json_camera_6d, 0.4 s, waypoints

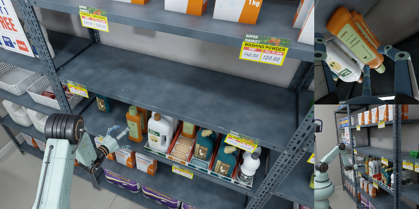R -178 142 1212, 53 -52 67, -26 -85 -46, 103, tips 0 -103 136, 33 19 147, -33 19 146. Base. Camera 1071, 0 -72 -69
{"arm": {"position": [-0.178, 0.142, 1.212], "rotation": [-0.809, -0.064, 0.584, -0.262, -0.850, -0.456], "gripper": 0.103, "thumb": [0.000, -0.103, 0.136], "index": [0.033, 0.019, 0.147], "middle": [-0.033, 0.019, 0.146]}, "base": [0.000, 0.000, 0.000]}

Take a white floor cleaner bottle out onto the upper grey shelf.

{"arm": {"position": [-0.134, 0.172, 1.173], "rotation": [-0.606, 0.282, 0.744, -0.588, -0.789, -0.180], "gripper": 0.103, "thumb": [0.000, -0.102, 0.135], "index": [0.033, 0.019, 0.147], "middle": [-0.033, 0.019, 0.146]}, "base": [0.000, 0.000, 0.000]}
